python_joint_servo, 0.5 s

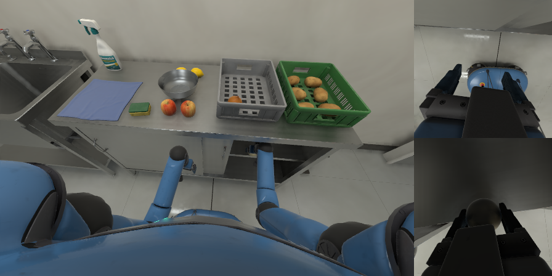R joints 6 10 82 3 -66 -7, 592 -260 590, 44 0 -90, 0 -100 0, 72. L joints -10 -7 117 -1 -104 3, 396 159 650, 9 -1 -100, -12 -99 0, 94. Torso joints 504. Camera 102 7 1418, 56 6 -82, 10 -100 0
right.servo_j([0.107, 0.167, 1.440, 0.054, -1.148, -0.118])
right.gripper.move(0.072)
left.servo_j([-0.183, -0.131, 2.034, -0.010, -1.817, 0.058])
left.gripper.move(0.094)
torso.move(0.504)

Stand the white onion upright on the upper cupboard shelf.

right.servo_j([0.091, 0.435, 1.026, 0.037, -1.078, -0.103])
right.gripper.move(0.063)
left.servo_j([-0.183, -0.131, 2.034, -0.009, -1.816, 0.057])
